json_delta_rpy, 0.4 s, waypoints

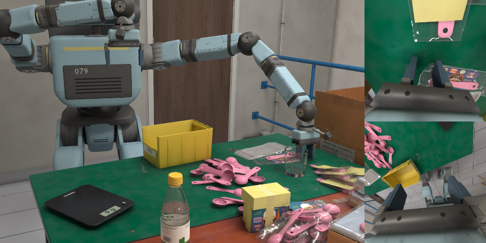R 585 77 396, 0 0 -100, 0 -100 0, 94. L 579 766 18, 11 1 -99, 15 -99 0, 36. Camera 1870 -36 552, -94 22 -27, 23 97 1

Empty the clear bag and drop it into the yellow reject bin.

{"left": {"position": {"x": -0.3, "y": 0.2, "z": -2.0}}}
